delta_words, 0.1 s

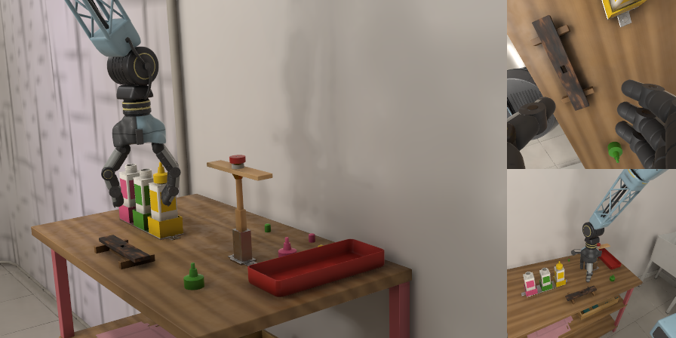R -254 372 1550, 1 100 0, 99 -1 17, 79, tips 0 -59 176, 30 45 178, 0 44 178, -30 45 178. Camera 516, -1 21 98, 100 5 0

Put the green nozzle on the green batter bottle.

R right 4 down 9 near 30 ccw 5 close 13t500510500i500495500m500496500r500495500
